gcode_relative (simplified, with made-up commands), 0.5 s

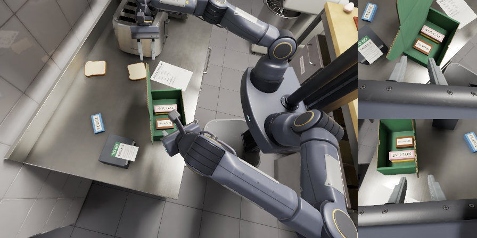R 659 -178 214, -3 64 -77, 100 6 0, 40. L 569 182 246, 26 -56 -79, -89 -45 3, 40. Base. Camera 597 381 783, -9 -41 -91, -100 6 7

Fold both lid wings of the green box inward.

T1 G91 G1 X1.2 Y-0.1 Z-0.1
T2 G91 G1 X63.1 Y42.5 Z-29.5 A-1.5 B-2.0 C-21.4 S39.8
